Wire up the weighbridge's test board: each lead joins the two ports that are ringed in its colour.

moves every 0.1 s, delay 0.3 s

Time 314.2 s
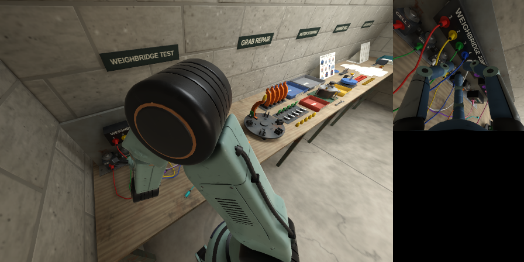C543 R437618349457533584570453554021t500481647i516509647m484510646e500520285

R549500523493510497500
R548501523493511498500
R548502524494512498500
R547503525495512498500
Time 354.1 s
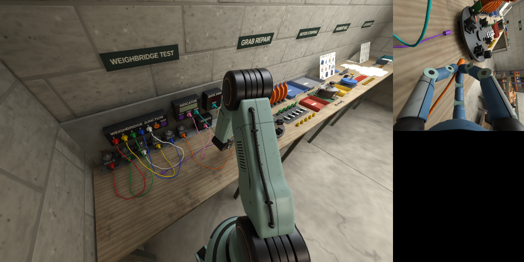C543 R567651397559552562581457460003t500491646i507504645m491508647e531536329

R453475491498483501500
R451475492499482500500
R450477493501482500500
R451479495502482500500
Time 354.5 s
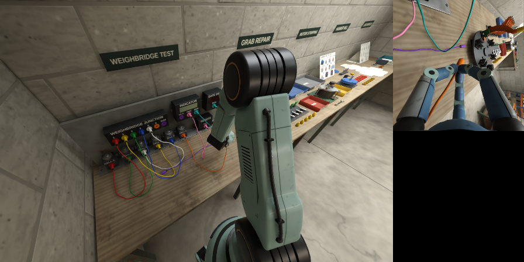C543 R544638391537558573590459487002t500491647i506503645m491507647e527521309

R450480495502482500500
R450482494502482500500
R449484492503482500500
R449488490504482500500
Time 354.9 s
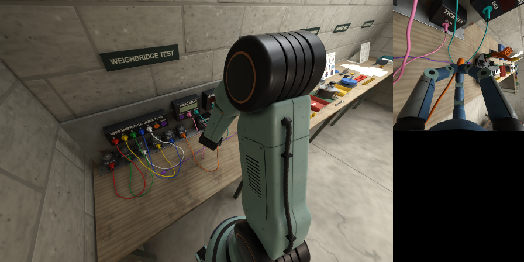C543 R522628388517557580590459511002t500491647i506503645m491507647e526515298

R448492487505482500500
R449496485505483501500
R448500483505483501500
R449503481505484502500
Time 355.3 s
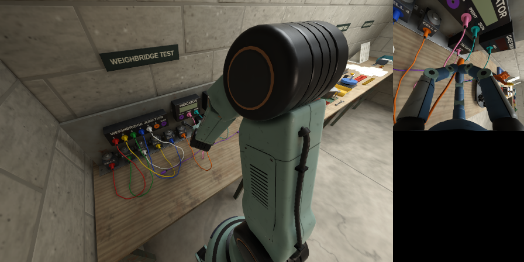C543 R502622385498554584586457529002t500491647i506503645m491507647e525513293

R451505480504485502500
R452506481504485502500
R455507488504486502500
R460507498504488502500
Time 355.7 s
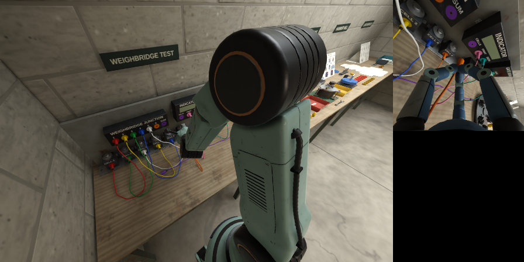C543 R479621377476547585577455546002t500491647i506503645m491507647e520515293

R468506508503491501500
R475505515501493501500
R483503516500495501500i497499499m505495497
R490502513500497501500i497498498
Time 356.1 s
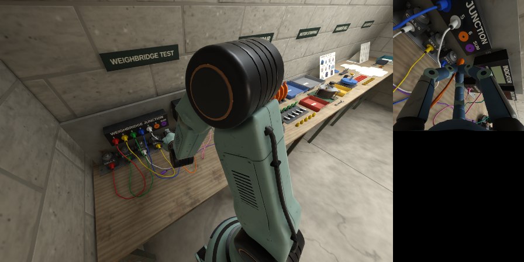C543 R460624372459542581568454558002t500491647i506503645m491507647e512519296

R496501507i497499499
R499501502t500504498i498499499m504495497
hold
hold
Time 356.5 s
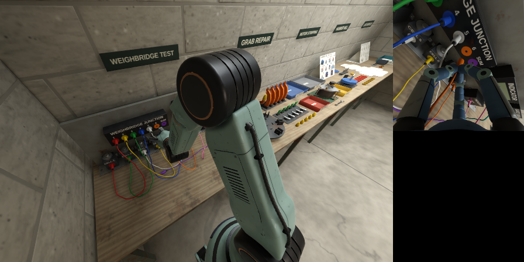C543 R451626378452540578563454562002t500491647i506503645m491507647e508522301

R498500504501500500500
R495500508502501501500
R494500511502501501500
R493501512502501501500
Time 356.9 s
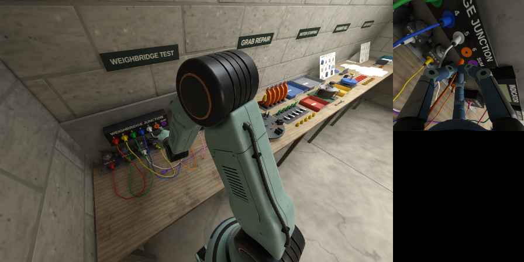C543 R451626378452540578563454562002t500491647i506503645m491507647e508523302

R494500511
R495500509
R495500507
R496500506
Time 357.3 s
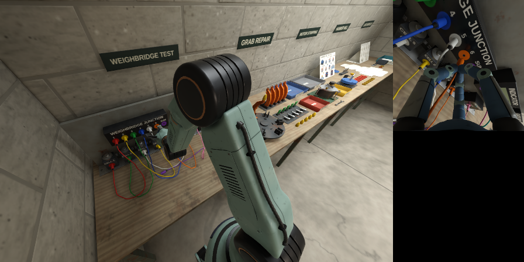C543 R448626383453537580565453560002t500491647i506503645m491507647e506525304

R497499504
hold
R499500502t500505498i497499499m505495497
Ri497498498m506495496
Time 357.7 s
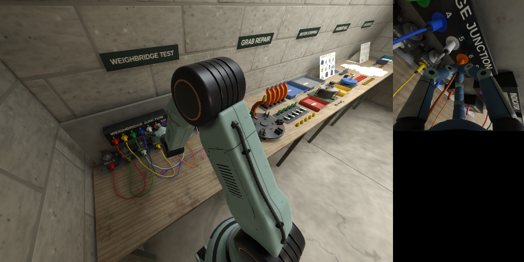C543 R446626386453537580565453560002t500490647i506503645m491507647e505526305

R499500502501500501500t500507497i495497498m507494496
R499501503505500503500i495497497m508493495
R498502504509500505500
R498502504511499506500i495497497
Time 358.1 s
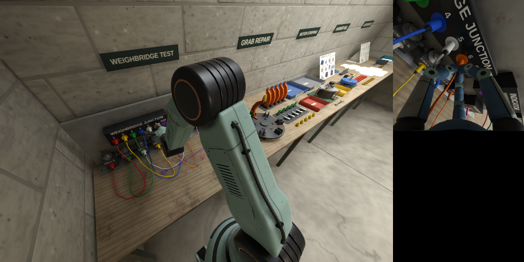C543 R446626386453537580565453560002t500491647i505503645m491507647e505526306

R497501504512499507500t500507496
R497502505512499507500
R496502505511498507500
R495501507507499505500
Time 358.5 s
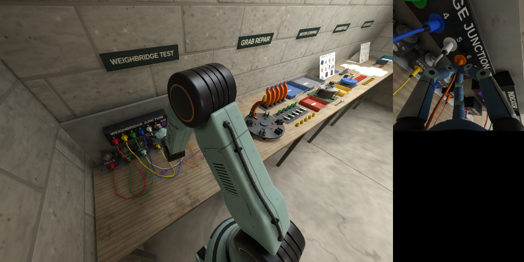C543 R446626387450524583568451555001t500491647i504503645m490507647e500532311

R494500510
R492499512
R491499514
R491499514
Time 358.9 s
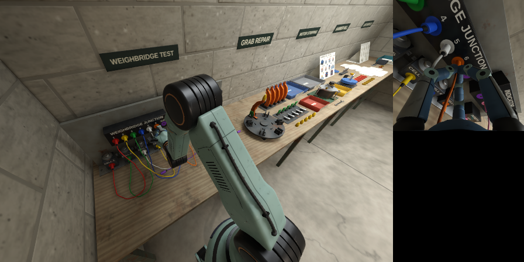C543 R446626388448510585571450550001t500492646i504502644m490507647e497537315

Rt500506498i498499499m509494496
R494500509
R496500506
R498500503
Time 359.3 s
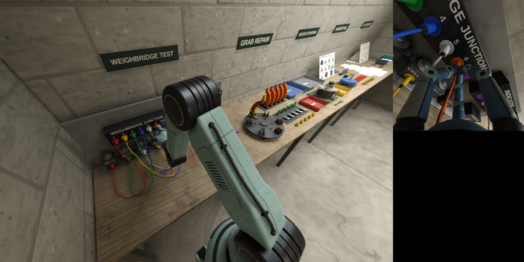C542 R445626389448510585571450550001t500491646i503502644m489507646e496538316

R500500501
R501500499501499500500
R501500498t500507497i496497498m510493495
Rt500506498i498498499m509494496
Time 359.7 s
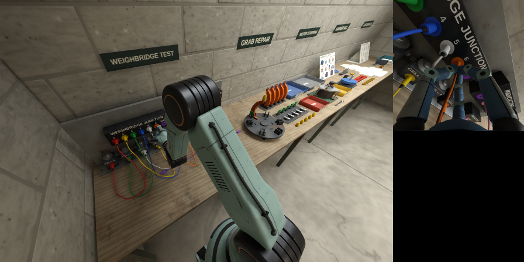C543 R445626387448510585571451550001t500492646i503502644m489507647e497537315

R501499499t500505498i499499500m508494496
hold
hold
Rt500506497i498498498m509494495
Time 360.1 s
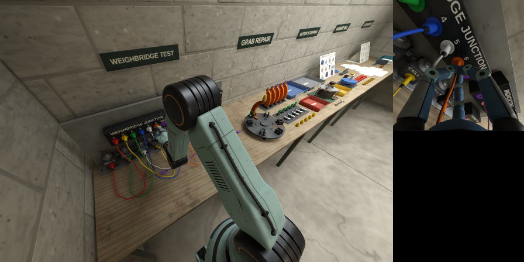C543 R446626387447509584571450550001t500491647i503502644m489507648e497537315

Ri497498498
Rt500502498i502501500m505496497
Rt500493499i510506502m497500498
Rt500487500i516509503m492504499
Rt500487500m491504499
Ri509505501
Rt500495500
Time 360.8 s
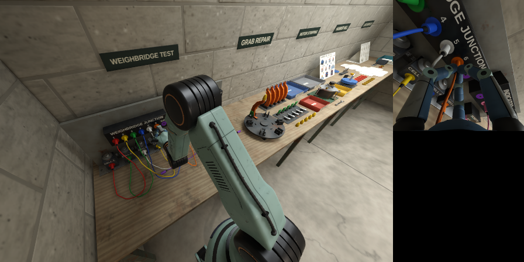C543 R446626387447509584571450550007t500488646i508504645m489507646e498537315

hold
R500500499
R502495496
R505489492
R510486484498500499500
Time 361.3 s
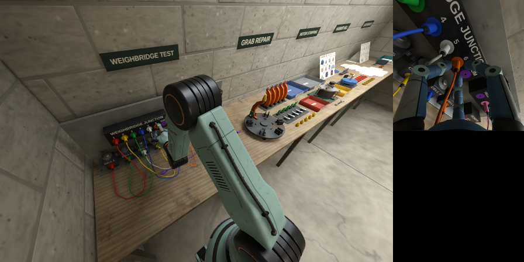C543 R446626387447509584571450550030t500476647i519511647m480511646e498537315

R515487476496500498500t500502500
R520490467494500496500
R523492465492501495500
R520491481490502494500
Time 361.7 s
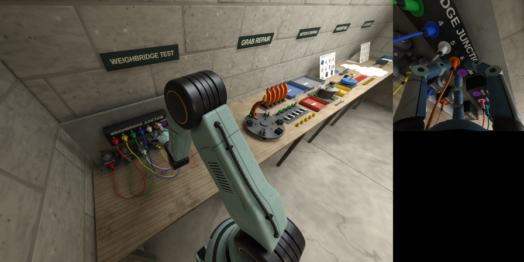C543 R448622383447511584571450550030t500475647i519511647m480511646e500533311

R517490503487504493500
R524493517486507493500
R532496520487510493500
R540500517488513494500
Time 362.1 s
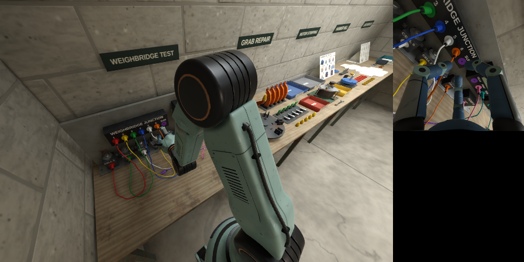C543 R458618372450526583568452556029t500477647i519511647m480511646e512519297

R546502512489515496500
R551504508490516497500
R551504506491515497500
R553505506490516497500
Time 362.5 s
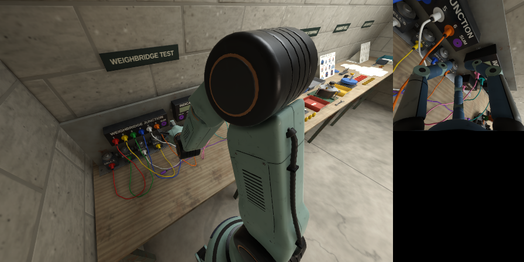C543 R474618379467545583572456553029t500478647i519511647m480511646e522513291

R553505505490516498500
R552505505490516499500
R552506506491516499500
R552506507491515499500
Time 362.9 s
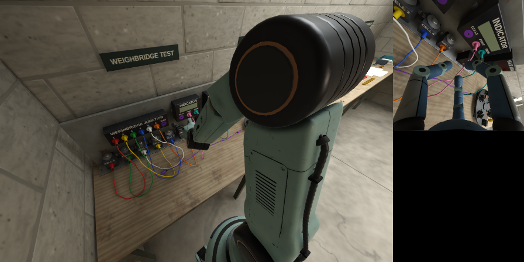C543 R496620382487558580581460542029t500478647i519511647m480511646e528511287

R553507508491515500500
R551509510493514501500
R551512513494513500500
R550515515495511500500
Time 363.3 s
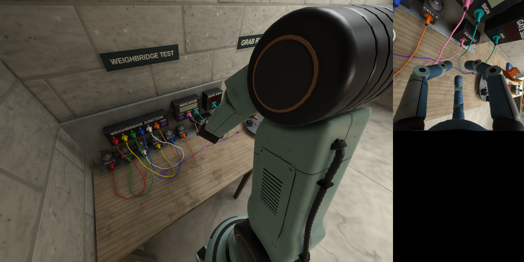C543 R517622384503568573588463530029t500478647i519511647m480511646e532510287

R549517516497510500500
R547519518498509500500
R545520519499507500500
R544522521501506499500
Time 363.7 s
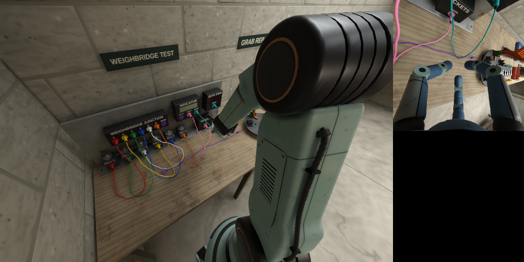C543 R539627389515575565593467517029t500478647i519511647m480511646e535512294

R543523522502506499500
R542524523502505499500
R542524524502504498500
R540524524502504498500
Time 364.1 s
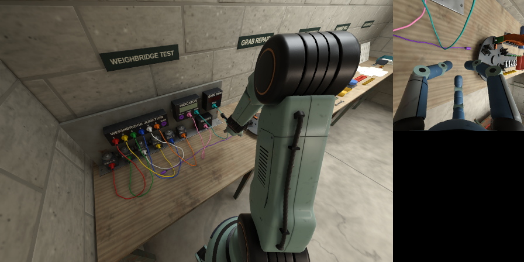C543 R561637398522575562594467506029t500478647i519511647m480511646e542520310

R538525525502505499500
R531529527502505499500
R522532529501505500500
R508531527500505500500
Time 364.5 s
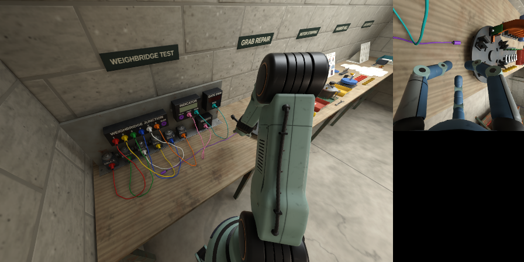C543 R579648408528574561594466498029t500478647i519511647m480511646e550531324

R498528524499505500500
R492522518499503500500
R493516513500502501500
R495507507
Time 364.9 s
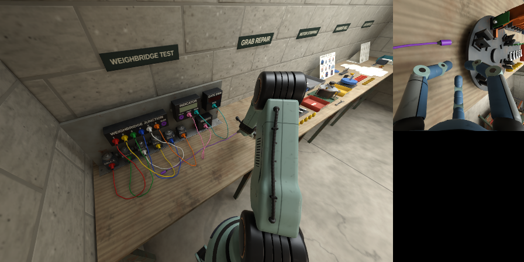C543 R587660419532574560594466492029t500478647i519511647m480511646e553541334

R498502502500500500500
hold
hold
R497501507
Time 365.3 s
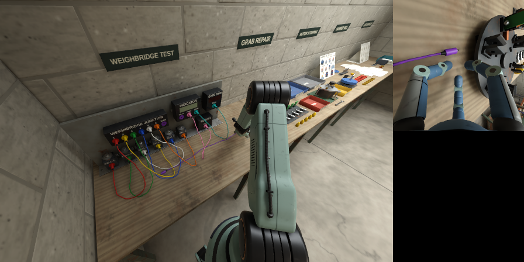C543 R585667424533574558594467489029t500478647i519511647m480511646e552549339

R494502515
R492503520
R492505521
R494511515
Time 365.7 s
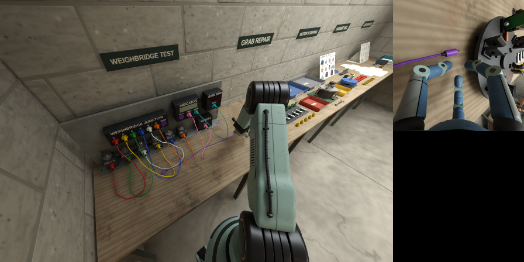C543 R584667427534574558594467489029t500478647i519511647m480511646e551550341

R497516507
R499515503
R500511501
R500507499
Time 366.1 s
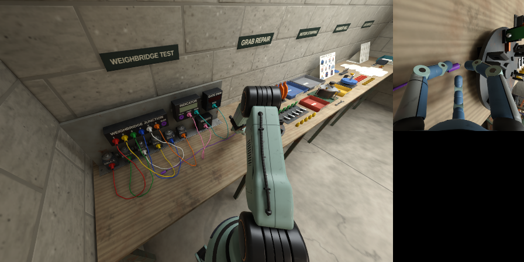C543 R581671433534575558594466489029t500478647i519511647m480511646e550557344

R501507499m500499501
Rt500497502m499499501
Rt500496502
Rt500501502i496498500m502497501
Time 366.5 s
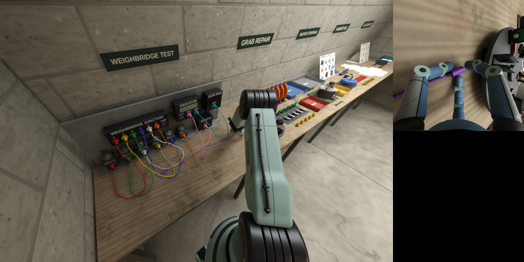C543 R581673435534574558594467489027t500480645i519511647m481512646e550558346

Rt500502501
Rt500502501i496497500m503497500
Rt500498501i496497500m499499500
Rt500500501i497499499m502497499
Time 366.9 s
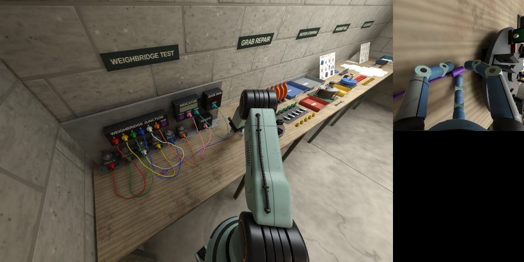C543 R581673434533574558594467489023t500482646i518510647m484511646e550558346

Rt500503499i494497497m506494497
Rt500506498i491495495m510492495
hold
Rt500505498m509492495
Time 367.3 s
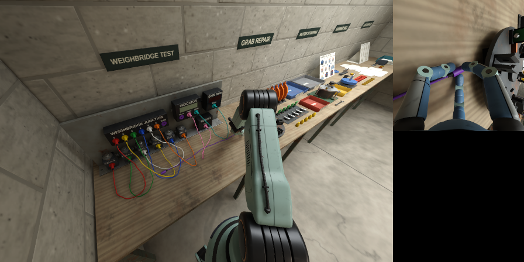C543 R581674434533574558594467489016t500485645i513507646m486510646e550558346

R501502499i494498497
R501499499
R501495500t500506498
R501492500t500505498i497500499m506492496
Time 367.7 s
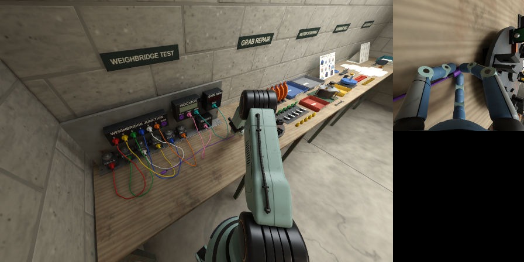C543 R581674434533574558594467489012t500486645i510505644m488510646e550558346

R500488500t500504499i502502502m503493498
R500485499t500504498i503502502
R500482500
R500482500t500502499m500495499
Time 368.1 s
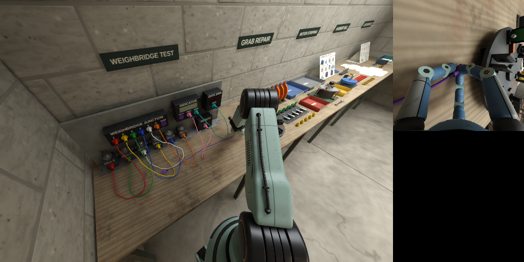C543 R581671434533574558594467489009t500485645i507504642m489510645e550557345

R500488500i501500500
hold
hold
R500500500
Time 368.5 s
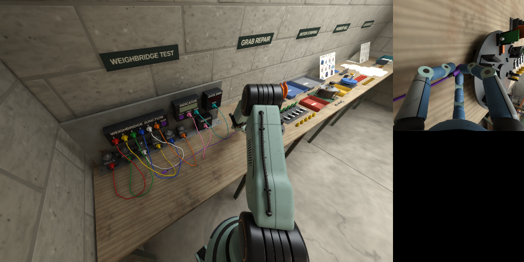C543 R581664434534574558594466489012t500484646i509506644m487509646e550552342

R501500498500501500500
R506499491500503500500
R511499483500505500500
R517499475501506500500
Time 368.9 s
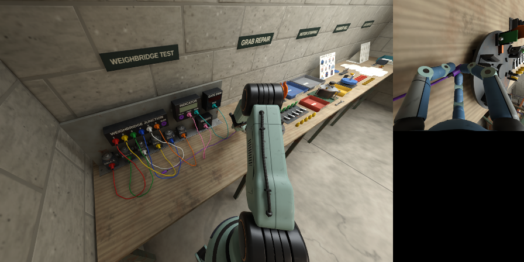C543 R581664434534574558593466488013t500484646i510506644m486508646e550551341

R520500469501508499500
R523499463500510499500
R526499460500511500500t500503499m503497498
R527498458500511500500
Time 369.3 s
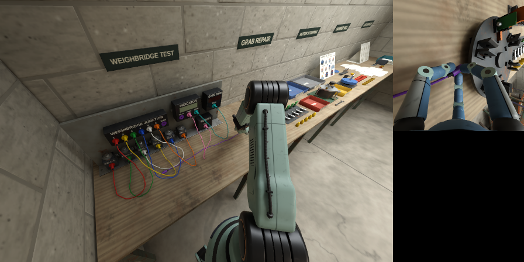C543 R587663426538574556592467481013t500484646i510506644m486508646e551548339

R528498457500512499500
R526494458501512498500
R525490458501512498500t500504498i499499500m504496498
R523483458501513498500t500505498i498498499m505495497
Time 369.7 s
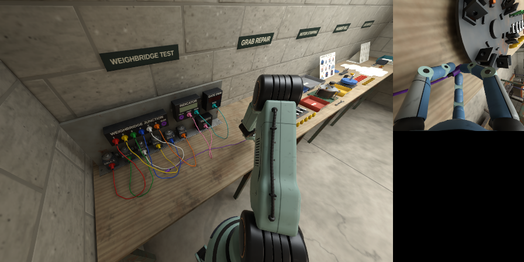C543 R600662406548573549587466465013t500484646i510506644m486509646e555541334

R521476461501514498500t500506497i497498498m506494496
R517469464501514497500t500507497i496498498m507493496
R513465468501514496500i496498498m507493496
R511461471502514496500t500507497
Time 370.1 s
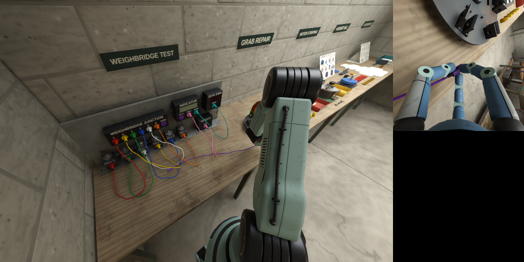C543 R610655388558571540578465448011t500485646i508505643m487509646e557533326

R509459474502513496500t500507497m508492495
R509457475501513495500
R509456477501513495500
R508454480501511494500
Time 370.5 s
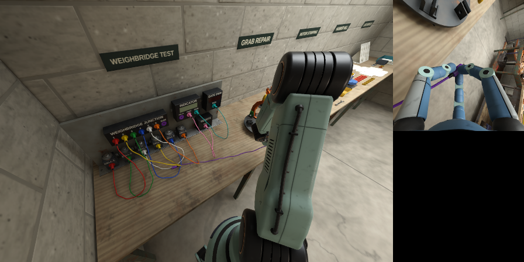C543 R615641376568567532566463435008t500486645i506504642m488509646e555525317

R508453484501510494500
R508451488501509494500
R508451492501507493500
R508449495501506492500
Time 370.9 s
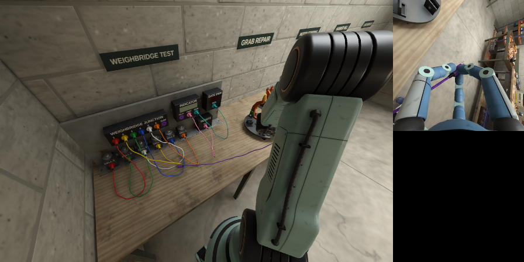C543 R619621366577560521551460424008t500486645i506503642m488509646e550517304

R508449499501505492500t500507497i500499500m507491496
R508450502501503492500
R507451505501502492500
R507452506501502492500
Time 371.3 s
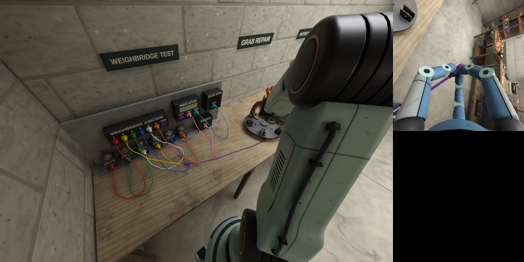C543 R623599363584552514540457419008t500486645i506503642m488509646e546512293

R506456506501501493500
R505461506501501493500
R504467505501501494500
R503475504500500495500m506490495
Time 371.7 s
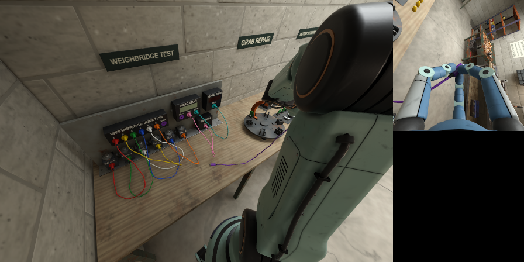C543 R626579365590542512532455417008t500486645i506503642m488509646e544510286

R503481503500500497500
R502490502500500498500t500505498i503501502m503492497
hold
R500500500
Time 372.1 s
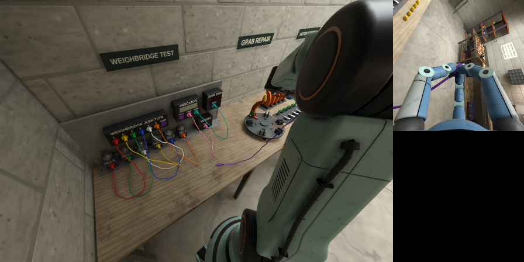C543 R628565367593535511528453416008t500486645i506503642m488509646e543509284

Rt500504498i500501500m502494498
Rt500503498i501502500m502495498
hold
hold
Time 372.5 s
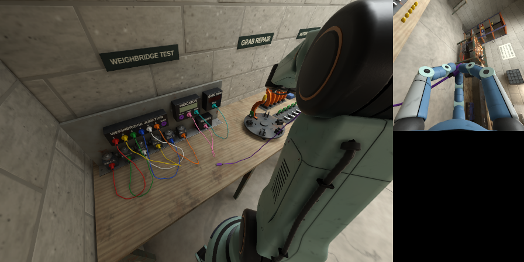C543 R628564367593534511528453416010t500485646i509504644m487509646e543509284

hold
R498492504501498498500
R496484508501495495500
R495477511501493492500
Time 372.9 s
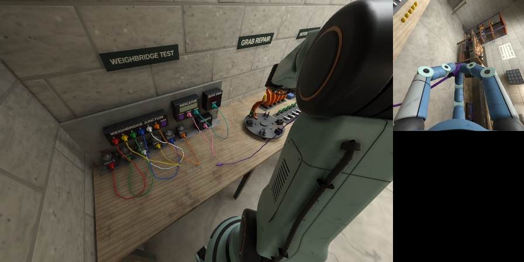C543 R628564367593534511528453416012t500485645i510506644m487509647e543509284

R494473514502491491500
R493468517503489489500
R493464518503488488500
R492461519504487487500t500504499
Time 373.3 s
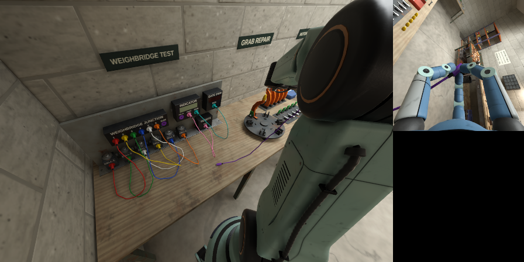C543 R626556371595526519530452418012t500485645i510506644m487509647e542508282

R492460520505487487500t500505498i498499499m504494497
R491460520506486487500i497498499m505493496
R490461520506485487500t500506497i496498498m506493495
R488468517506485489500t500507497i496498498m507492495
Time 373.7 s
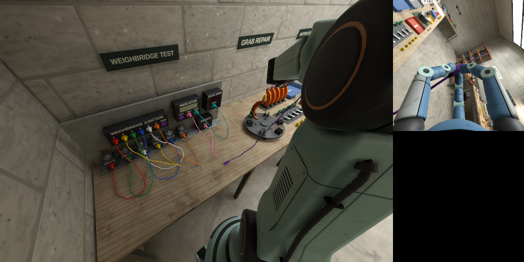C543 R623538381592506539537450421012t500485645i509506644m487509647e540508277

R485473514506484491500t500508497i497498498m508492495
R482480509505483493500
R480487505504482494500i497498499
R476495502503481496500i497498499m506498498
